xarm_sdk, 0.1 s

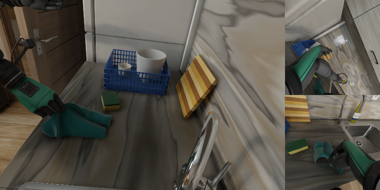R 384 -275 85, 46 11 -88, 24 -97 0, 0, tips 17 39 123, 16 54 124, 6 45 63, -10 43 56, -22 42 51. L 509 67 367, -6 -98 17, -99 8 8, 96, tips 15 12 123, 21 -106 124, 4 -106 125, -13 -107 122, -28 -104 102. Camera 232 -758 462, 62 56 -55, 72 -69 11
right.set_servo_cartesian([383.6, -274.7, 84.8, 179.7, -28.3, 14.1])
right.set_gripper_position(0)
right.move_thumb(17.3, 39.4, 123.1)
right.move_index(16.4, 54.5, 123.9)
right.move_middle(6.3, 44.7, 62.6)
right.move_ring(-10.5, 42.7, 56.0)
right.move_little(-22.1, 41.9, 51.3)
left.set_servo_cartesian([508.9, 67.3, 367.4, 23.4, -79.1, 62.4])
left.set_gripper_position(850)
left.move_thumb(15.1, 12.0, 123.1)
left.move_index(21.1, -105.6, 124.2)
left.move_middle(4.0, -106.2, 125.3)
left.move_ring(-12.6, -106.9, 121.5)
left.move_little(-28.1, -104.4, 102.2)

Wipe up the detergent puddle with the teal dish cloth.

right.set_servo_cartesian([375.5, -267.9, 35.0, 179.8, -27.9, 14.8])
right.move_thumb(19.3, 64.4, 111.0)
right.move_index(21.3, 31.2, 112.1)
right.move_middle(6.2, 44.6, 63.1)
right.move_ring(-10.6, 42.8, 55.7)
right.move_little(-21.6, 41.5, 52.0)
left.set_servo_cartesian([509.3, 67.2, 367.5, 23.5, -79.1, 62.4])
